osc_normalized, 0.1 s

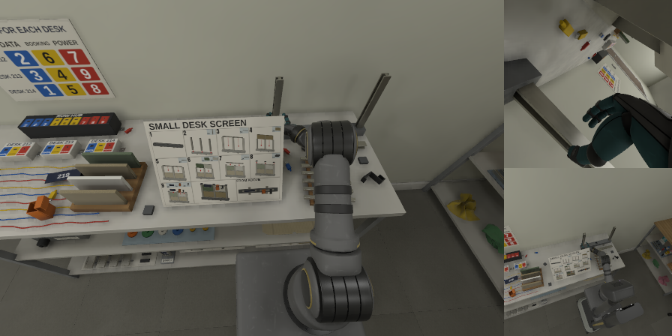R 663 16 142, 100 4 0, -4 100 0, 40, tips 13 13 104, 18 65 105, 3 66 105. Base. Camera 13 154 694, 59 -4 -81, -6 -100 0

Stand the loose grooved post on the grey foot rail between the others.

[-0.004, 0.000, -0.003, 0.000, 0.000, 0.000, 0.01, 0.000, 0.000, 0.000, 0.000, 0.000, 0.000, 0.000, 0.000, 0.000, 0.000, 0.000, 0.000]
